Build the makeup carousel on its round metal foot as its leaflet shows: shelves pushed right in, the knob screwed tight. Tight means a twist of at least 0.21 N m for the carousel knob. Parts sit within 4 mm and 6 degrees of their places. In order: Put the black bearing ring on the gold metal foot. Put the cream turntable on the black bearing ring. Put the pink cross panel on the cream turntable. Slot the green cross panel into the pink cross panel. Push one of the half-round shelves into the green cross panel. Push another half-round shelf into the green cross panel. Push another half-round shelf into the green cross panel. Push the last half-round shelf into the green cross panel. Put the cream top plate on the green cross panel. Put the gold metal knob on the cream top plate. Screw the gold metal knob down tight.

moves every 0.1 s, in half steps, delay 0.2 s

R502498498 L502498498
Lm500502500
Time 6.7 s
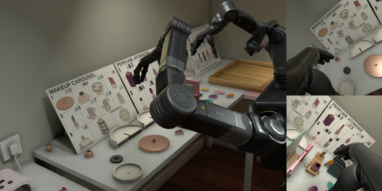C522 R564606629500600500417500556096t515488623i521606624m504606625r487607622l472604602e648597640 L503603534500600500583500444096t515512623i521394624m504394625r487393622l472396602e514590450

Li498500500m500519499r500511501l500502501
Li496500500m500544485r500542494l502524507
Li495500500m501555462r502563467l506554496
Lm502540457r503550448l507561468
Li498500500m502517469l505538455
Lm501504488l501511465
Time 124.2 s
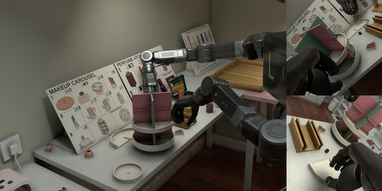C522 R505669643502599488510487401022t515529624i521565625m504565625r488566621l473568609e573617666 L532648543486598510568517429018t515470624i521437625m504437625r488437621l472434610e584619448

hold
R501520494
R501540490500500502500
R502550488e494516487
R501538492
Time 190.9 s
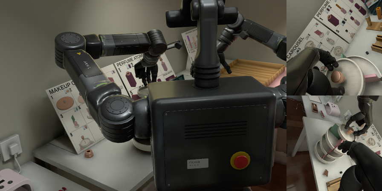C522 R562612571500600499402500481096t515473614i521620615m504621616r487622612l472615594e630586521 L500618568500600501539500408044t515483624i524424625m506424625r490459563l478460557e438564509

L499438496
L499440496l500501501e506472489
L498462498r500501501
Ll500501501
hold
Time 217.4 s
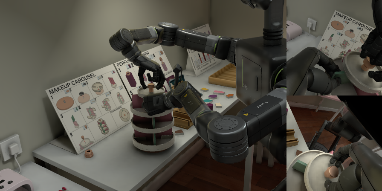C522 R501619567500600499599500515038t515520624i524573625m506573625r490540566l478539559e522570619 L501632549495558582600500506001t515462624i523447626m506446625r490457556l478458551e547607435

R502496500502402500500e514444457
R500496500500446500500
R500500500500482500500
hold
R502498500
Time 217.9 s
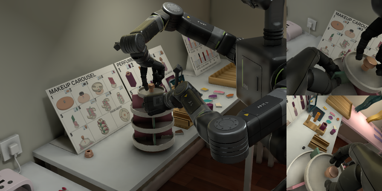C522 R501618567500600500565500576038t515520624i524573625m506573625r490540566l478539559e524558610 L501632549495558582600500506001t515462624i523447626m506446625r490457556l478458551e547607435

Rt500502500i500497500m500497500
Rt500504500i500495500m500495500
Ri500495500m500495500
Rt500504500i500495500m500495500
Ri500495500m500495500
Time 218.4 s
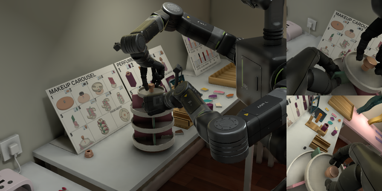C522 R501619567500600500565500576030t515524624i524569625m506569625r490540566l478539559e524558610 L501632549495558582600500506001t515463624i523447626m506446625r490457556l478458551e547607435

Rt500503500i500495500m500495500
Rt500503500i500495500m500495500
Rt500504501i499499500m500500499
Rt500505499i499497499m500497499r500500499
Rt501512497i499493498m500494497r500500497l501500498
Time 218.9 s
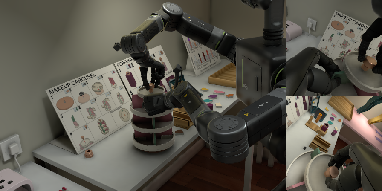C522 R501618567500600500565500576023t515526625i524564626m506564626r490540566l478539559e524558610 L501632549495558582600500506001t515462624i523447626m506446625r490457556l478458551e547607435

R502498498500506500500t502517494i499490496m500490496
R502498500500544500500i498490497r500500497l501500497e499502504
R502498500500586500500t501518495i498489497m499489497r500500497
R502498500500616502500r500500497l500500498e508504533
R502498500500622500500r500500497l500500498
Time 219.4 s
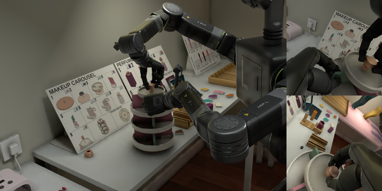C522 R501619567500600500583500556020t515528624i524563625m506563625r490540562l479540556e524559611 L501632549495558582600500506001t515462624i523447626m506446625r490457556l478458551e547607435

R502498500498622500500
R502500500498622500500t503519494m500491496r500501497l500501498e521536589
R502498500500622500500e529548603
R502498500500622500500l500501498e538556608
R502498500500622500500
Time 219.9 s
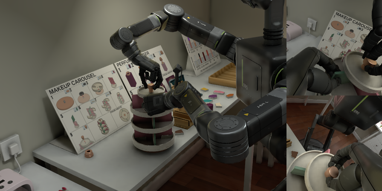C522 R501619567500600500592500460020t515528624i524562626m506562625r490540558l478540553e529564628 L501632549495558582600500506001t515462624i523447626m506446625r490457556l478458551e547607435

R504498501500622502500r500501499l500501498
R504498501500624502500e576496583
R504498501500622502500
R502498498498614500500r499501499e570478552
R502498498498606502500
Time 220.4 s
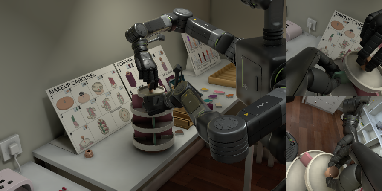C522 R501619568500600501514501401020t515528624i524563626m506562625r490541557l478542551e544568649 L501632550495558582600500506001t515462624i523447626m506446625r490457556l478458551e547608435

R502498498500600502500
R504498499500590500500e542448501
R504498499500584500500e527450491
R504498499500582500500e512466487
R502498498500584500500e492488487
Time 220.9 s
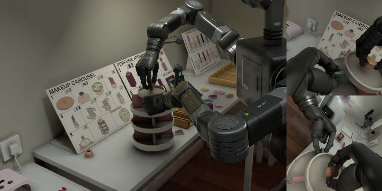C522 R501619568500600500439500421020t515528624i524563626m506562625r490542556l478542551e555559653 L501632549495558582600500506001t515463624i523447626m506446625r490457556l478458551e547607435

R502498498500586500500e474498480
R502498498500594500500e456496464
R502498498500604500500
R503498496500616498500
R503498496502622498500
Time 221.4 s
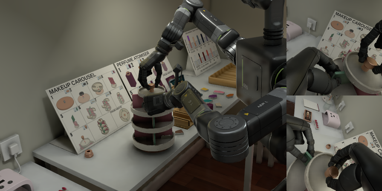C522 R501619568500600499402500483020t515528624i524563626m506562625r490542556l478542551e549556647 L501632550495558581600500506001t515463624i523447626m506446625r490457556l478458551e547607435

R503498496502624498500e452438373
R502498498502624500500
R502498498500624500500e465466384
R502498498500624498500
R504496499500596498500
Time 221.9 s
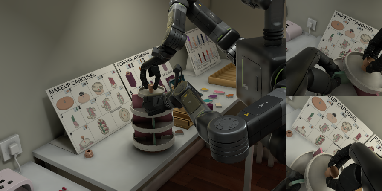C522 R501619567499600499432500574020t515528624i524562626m506562625r490542556l478542551e538543620 L501632549495558582600500506001t515462624i523447626m506446625r490457556l478458551e547607435

R504496499500552498500
hold
hold
hold
hold
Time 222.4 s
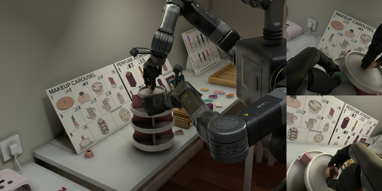C522 R501619568500600500470500595020t515528624i524562626m506562625r490542556l478542551e535542611 L501632549495558582600500506001t515462624i523447626m506446625r490457556l478458551e547607435

Rt502511497i499494498m500495498r500501500
Rt500502500i500499500m500499500r500501500
Rt500499500i500501500m500501500r500499500
Rt500499500i500501500m500501500r500499500
Rt500498500i500502500m500502500
Rt500498500i500502500m500502500
Rt500493500i499509499m500509499r500499502l500499502
Rt500495500m500509499r500499503l500499503
Ri499505500m500506500r500499507l501498506
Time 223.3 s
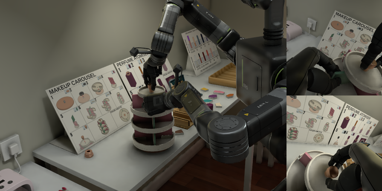C522 R501618567500600500469500595027t514524624i525566626m506566626r490542556l478542551e535542611 L501632549495558582600500506001t515463624i523447626m506446625r490457556l478458551e547607435

Rt501500500m501501500l500500504
Rr500500504l500500502
Rr500500502l500500502
R502498500500484500500r500500502
R502498500500442500500r500500502e515498536
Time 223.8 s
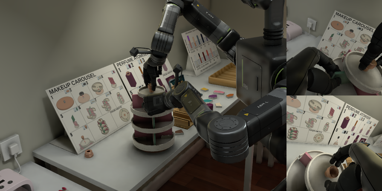C522 R501618567500600500469500595038t515521624i524573626m507574625r490540564l478540556e535542611 L501632549495558582600500506001t515463624i523447626m506446625r490457556l478458551e547607435

R502498500500402500500l501500501
R504496501500382500500l501500501
R504498501500378502500e536532612
R502498500500378502500l500499501
R502498500500378502500e547562621
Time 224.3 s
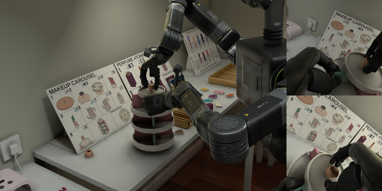C522 R501618567501600500419501559038t515521624i524573626m507573625r490540566l479540559e541545627 L501632549495558582600500506001t515463624i523447626m506446625r490457556l478458551e547607435

R502496500500382500500
R502498500500384500500 Lt502483494i498510496
R502498500498390500500e537574575
R502498500498398502500
R500496498498404500500e507566537
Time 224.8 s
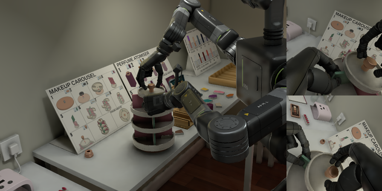C522 R501619567500600501406501466038t515521624i524573626m507573625r490540566l478539559e550562652 L501632549495558582600500506001t515463624i524447626m506447625r490457556l478458551e547607435

R500498498498406500500e489572523
R500498498498404500500e473578509
R502500500500398500500e459576493
R502498500500392500500
R502498498500384500500
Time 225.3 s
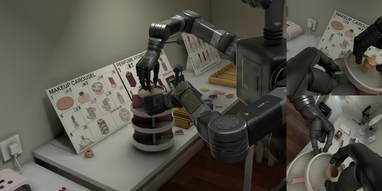C522 R501618567500600500460500409038t515521624i524573626m507573625r490540566l478539559e547578656 L501632549495558582600500506001t515463624i524447626m506447625r490457556l478458551e547607435

R503496496500380500500
R503498496500378500500
R503498496500376500500e426504416
R502500498500376500500e433494411
R502498498502376500500e440486405
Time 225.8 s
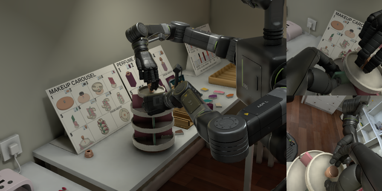C522 R501618568500600499552500414037t515521624i524573626m507573625r490540566l478539559e532583642 L501632549495558582600500506001t515463624i524447626m506447625r490457556l478458551e547607435

R502498498504378503500e448486406
R503498496504378503500e463458410 Le500502500
R502498498504382503500e485416417
R502496500504384503500e502386420
R502496502502386502500e514392427
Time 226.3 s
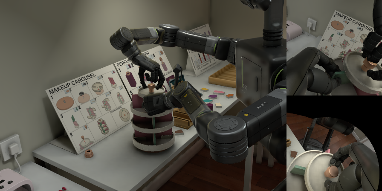C522 R501619567500600499600500499037t515521624i524573626m507573625r490540566l478539559e522575622 L501632549495558582600500506001t515463624i524447626m506447625r490457556l478458551e547608435

R502496500502384500500e518414440
R502496500502410500500
R502496500502452500500e506478483
hold
hold
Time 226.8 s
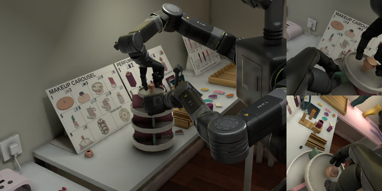C522 R501618567500600500567500574037t515521624i524573626m507573625r490540566l478539559e524558610 L501632549495558582600500506001t515463624i524447626m506447625r490457556l478458551e547608435

R502498500500500500500
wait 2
Rt500504500i500495500m500496500
Rt500505500i500494500m500495500
Ri500494500m500495500
Rt500504500i500494500m500495500
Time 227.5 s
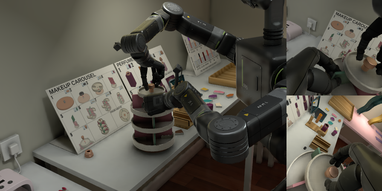C522 R501618567500600500565500576031t515524624i524569626m507570625r490540566l478539559e524558610 L501632549495558582600500506001t515463624i524447626m506447625r490457556l478458551e547608435

Rt500504500i500494500m500495500
Rt500504500i500494500m500495500
Rt500499500i500499499m500498500
Rt500506499i499495499m500498499
Rt501514496i499492497m499495497r500500497l501501498
Rt502520494i498489497m499492497
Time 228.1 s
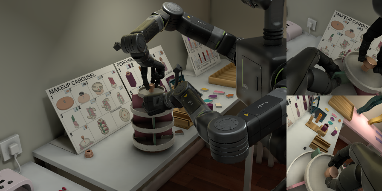C522 R501618568500600500565500576023t515526625i524564626m507565626r490540566l478539559e524558610 L501632549495558582600500506001t515463624i524447626m506447625r490457556l478458551e547608435

R502498498500514500500m499492497r500500497l501501497 Lt503482493
R502498498500554500500i498489496m500492497r500500497e499504506
R502498500500594500500l500500498
R502498500500616500500r500500497l500500498e507506535
R502498500498622502500
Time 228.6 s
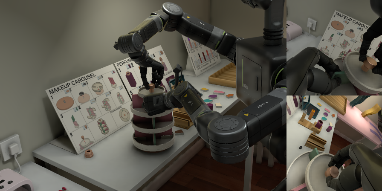C522 R501618567500600500585500553020t515528624i524563626m506564625r490540561l479540556e524559612 L501632549495558582600500506001t515463624i524447626m506447625r490457556l478458551e547608435

R502498500500622502500r500501497l500501498e519520573
R504498501498622500500e522538592
R504498501498622500500r500501498l500501498e529552603
R502498500498624500500e541552606
R502498500500624500500r500501498l500501498
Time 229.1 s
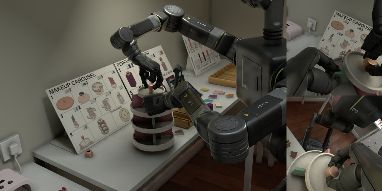C522 R501619567500600500590500457020t515528624i524563625m506564625r490541558l478541553e529565630 L501632549495558582600500506001t515463624i524447626m506447625r490457556l478458551e547608435

R502498498500622500500e567508587
R502498498500622500500
R502498498498620500500r499501499e574486564
R502498498498614500500
R502498498500604502500
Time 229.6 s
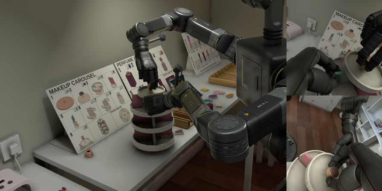C522 R501619568500600501510500401020t515528624i524563625m506564625r490542556l478542551e544568650 L501632550495558582600500506001t516463624i524447626m506447625r490457556l478458551e547608435

R502496498500596500500e549456512
R502496498500588500500
R502498498500584500500e525452491
R502498498500584500500e507474491
R502498498500586500500e488490486
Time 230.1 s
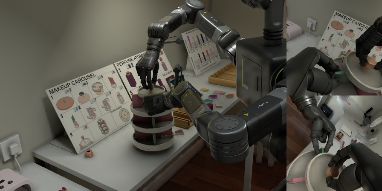C522 R501619568500600500437500422020t515528624i524563625m506564625r489542556l478542551e555558653 L501632550495558582600500506001t516463624i524447626m506447625r490457556l478458551e547608435

R502498498500586500500e471500478
R502496498500596500500e455492460
R500498498500608500500
R500498498500616500500
R503496496500622500500e455428383
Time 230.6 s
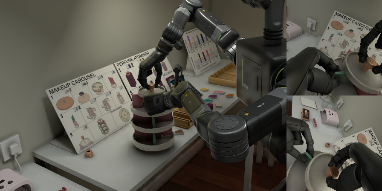C522 R501619568501600500401501487020t515528624i524563625m506564625r489542556l478542551e548555646 L501632550495558582600500506001t516463624i524447626m506447625r490457556l478458551e547608435

R502496498500624500500
R502496498502624500500
R502498500502624500500e464470386
R502496500502620500500
R502496500500588500500
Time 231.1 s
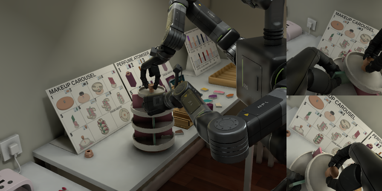C522 R501619567500600500436500577020t515528624i524562625m506564625r489542556l478542551e538543619 L501632549495558582600500506001t516463624i524447626m506447625r490457556l478458551e547608435

R502496498500542500500
Rt504519494i498489497r500501500
hold
hold
Rt503518495
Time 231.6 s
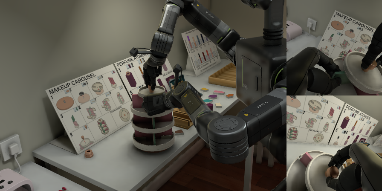C522 R501619567500600500470500595020t515528624i524563626m506564625r490543556l478542551e535542611 L501632549495558582600500506001t515463624i524447626m506447625r490457556l478458551e547608435

R502498498t502509498i499495499m500496499
Rt500499500i500501500m500501500
R504500501
R504500501500494500500t500499500i500501500m500501500
R502500500500456500500t500498500i500502500m500502500
R502498500500412500500t500497500i500503500m500503500e522502561
R502498500500384500500t500493500i500510499m500508500r500500503l500500502
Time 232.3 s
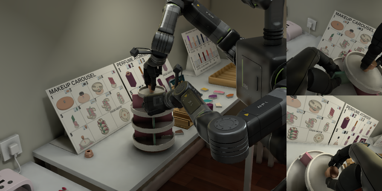C522 R501619567500600500466500594024t515526624i524565626m506566625r490543556l478542551e536542612 L501632549495558582600500506001t515463624i524447626m506447625r490457556l478458551e547608435

R504496501500378500500t500495500i500508499m500506500r500498506l501498505e536524608
R504498501500378500500i500505500r500499504l501497505
R502498500500378502500r500498505l501498505e544560623
R502498500498380502500i500499500r500499504l500500503
R502498500498384500500r500498503l500500502
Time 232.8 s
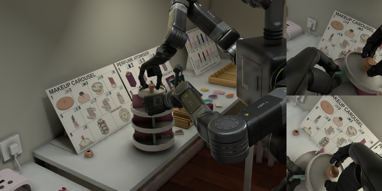C522 R501619567501600501404501528038t515520624i524574626m506573625r490542561l478540556e544550637 L501632549495558582600500506001t515463624i524447626m506447625r490457556l478458551e547608435

R502496500498390500500r500500502l500500502e540574582
R502496498498396502500r500500502
R500496498498400502500e513568542
R500498498500404500500e494570528
R500498500500406500500e478572511
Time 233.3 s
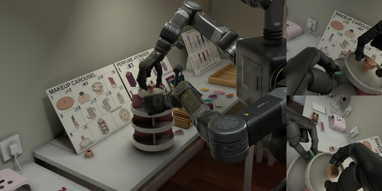C522 R501619567500600500420500441038t515520624i524573625m506573625r490540566l478539559e552566655 L501632549495558582600500506001t515463624i524447626m506447625r490457556l478458551e547608435

R500498498500402500500e464572497
R502498498498394500500e452564482
R502500498500388500500
R502498498500380500500
R502498498500378500500
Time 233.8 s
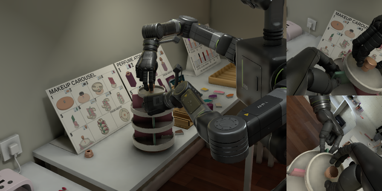C522 R501619568500600500489500401038t515520624i524573625m506573625r490540566l478539560e543581653 L501632549495558582600500506001t515463624i524447626m506447625r490457556l478458551e547608435

R503498496500376500500e428502420
R503498496500376500500
R503498496502378500500e436486405
R502498498502382500500
R502498498504388503500e458486418
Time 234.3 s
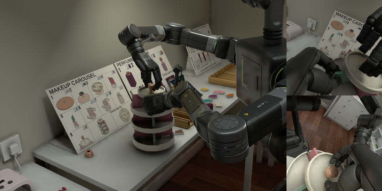C522 R501619567500600499578499437038t515520624i524573625m506573625r490540566l478539560e527583635 L501632549495558582600500506001t515463624i524447626m506447625r490457556l478458551e547608435

R502498498504392503500e474450424 Le500494500
R502498498504392503500e494404425
R502494500504390503500e508380422
R504496501502386502500e515396429
R502496500502388500500e517424446
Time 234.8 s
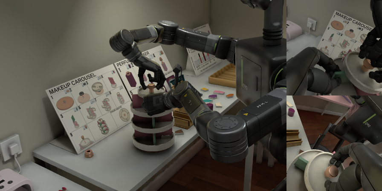C522 R501619567500600499597500523038t515520624i524573625m506573625r490540566l478539560e522568617 L501632549495558582600500506001t516463624i524447626m506447625r490457556l478458551e547607435

R502498502502422500500
R502498502502464500500 Li497511496m499507497
R502498500500492500500
hold
hold
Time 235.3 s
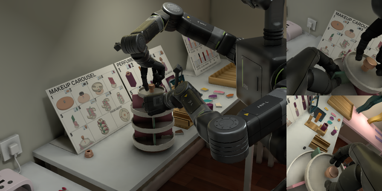C522 R501619567500600500565500576038t515520624i524573625m506573625r490540566l478539560e524558610 L501632549495558582600500506001t516463624i524447626m506446625r490457556l478458551e547607435

Rt500505500i500495500m500495500
hold
R502498500t500505500i500495500m500495500
Rt500504500i500495500m500495500
Rt500504500i500495500m500495500
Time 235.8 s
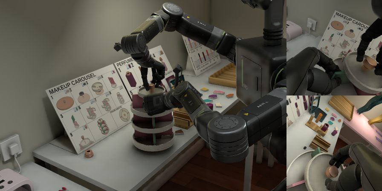C522 R501619567500600500565500576029t515525624i524568625m506568625r490540566l478539560e524558610 L501632549495558582600500506001t515463624i524447626m506446625r490457556l478458551e547607435

Rt500504500i500495500m500495500
Rt500499500i499500500m500497500
Rt501507499i499497499m500497499r500500499l501500499
Rt501514496i499493498m500495497r500500497l501500497
Rt502517495i499492497m499493496
R502498500500524500500t501512496i499493498m499494497r500500497l501500497
R502498500500568500500t501513497i499492498m500493498r500500497l501500498e501504510
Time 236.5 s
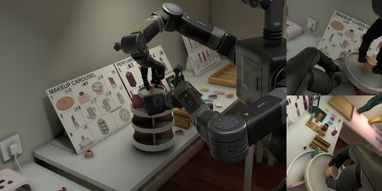C522 R501619567500600500565500576021t515528624i524564625m507564625r490540564l479539558e524559610 L501632549495558582600500506001t515463624i524447626m506446625r490457556l478458551e547607435

R502498500500604500500l501500498
R502498500500620500500t502514497r500500497l500500498e511504540
R502498500498622500500t502516496i498492498m499492497l500500498
R502498500498624502500t503517495i498491498m499491497r500501497l500500498e520526581
R502498500500624500500t503518494i498490497m499490496l500501498e523546598
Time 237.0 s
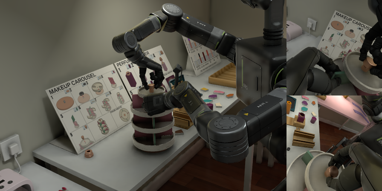C522 R501619567500600500598500520021t514528624i524564625m507564625r490540560l479540554e526560617 L501632549495558582600500506001t515463624i524447626m506446625r490457556l478458551e547607435

R502498500500622500500r500501498e531554603
R502498500498622500500r500501498l500501499
R504498501498622500500m500491497l500501499
R504498501500624500500
R502498498500622500500r499502499l500501499e575492574
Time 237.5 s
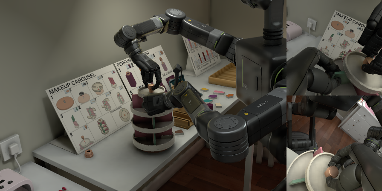C522 R501619567500600500569500427020t515528624i524563625m506563625r490541557l478541552e535569641 L501632549495558582600500506001t515463624i524447626m506446625r490457556l478458551e547607435

R502498498500620502500
R502496498500612502500
R502496498500604502500e557466528 Lt502483494
R502496498498594500500
R502496498498586500500
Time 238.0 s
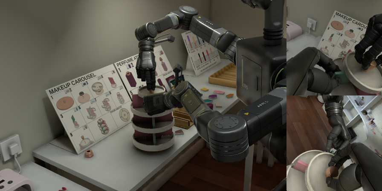C522 R501619568500600500478500402020t515528624i524563625m506563625r490543556l478542551e551565654 L501632549495558582600500506001t515463624i524447626m506446625r490457556l478458551e547607435

R504498499500582500500e517462490
R504498499502584500500e500476486
R502498498500586500500e482492484
R500498498500590500500e463500473
R500496498500600500500e452484451
